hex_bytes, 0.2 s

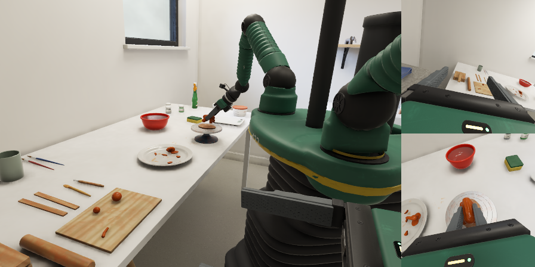R 58 359 1387, -60 73 33, 49 0 87, 27. L 40 173 210, -90 7 43, 43 -7 90, 110. Base. Camera 496, 1 31 95, 100 -2 0

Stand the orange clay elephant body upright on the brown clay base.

8097F2802800800800C4E800800800800800800000800800800
